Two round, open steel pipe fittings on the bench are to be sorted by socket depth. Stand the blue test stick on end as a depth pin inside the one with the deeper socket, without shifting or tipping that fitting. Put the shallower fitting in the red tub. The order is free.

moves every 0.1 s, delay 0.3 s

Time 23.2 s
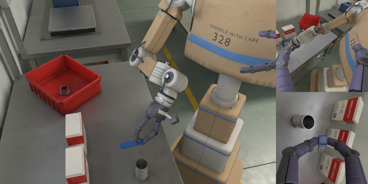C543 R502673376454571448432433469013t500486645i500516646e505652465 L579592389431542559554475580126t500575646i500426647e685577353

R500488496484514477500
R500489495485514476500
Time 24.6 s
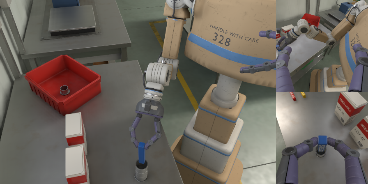C543 R503666366478568430404500529014t500485645i500516646e532662463 L579592389431542559554475580126t500575646i500426647e685577353

R500510502
R500515502
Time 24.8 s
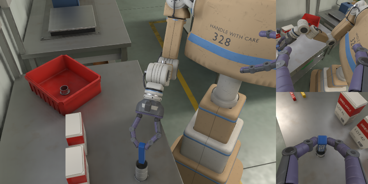C543 R503666366478568430404499529014t500485646i500516646e532662463 L579592389431542559554475580126t500575646i500426647e685577353

R500521502e499504508
R500524502
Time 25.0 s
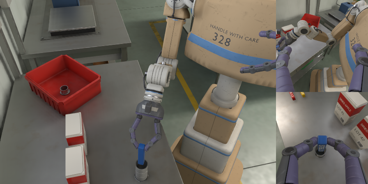C543 R503668366477568430404498529014t500485646i500516646e531662464 L579592389431542559554475580126t500575646i500426647e685577353

R500526502
R500525501
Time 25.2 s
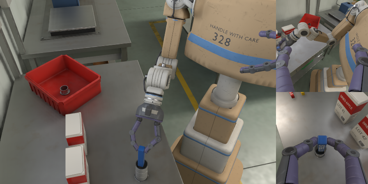C543 R503671366477568430404498529014t500485646i500516646e531663465 L579592389431542559554475580126t500575646i500426647e685577353

R500524501
R500522502
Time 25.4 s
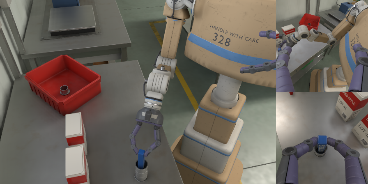C543 R503677366477568430404498529014t500485646i500516646e531664468 L579592389431542559554475580126t500575646i500426647e685577353

R500517502
R500510502
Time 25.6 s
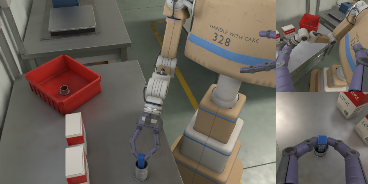C543 R503683366477568430404498529014t500485646i500516646e531664470 L579592389431542559554475580126t500575646i500426647e685577353

R500504502
hold
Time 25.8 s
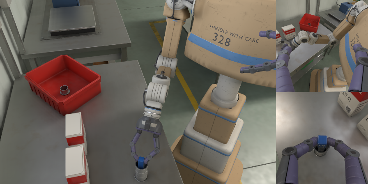C543 R503688366477568430404498529014t500485646i500516646e532665471 L579592389431542559554475580126t500575646i500426647e685577353

hold
hold
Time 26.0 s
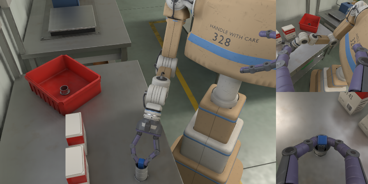C543 R503690366477568430404498529014t500485646i500516646e532665472 L579592389431542559554475580126t500575646i500426647e685577353

Rt500509497i500487495
R500498501t500501499i500498499
Rt500498500i500502500
R500498501t500496500i500503500
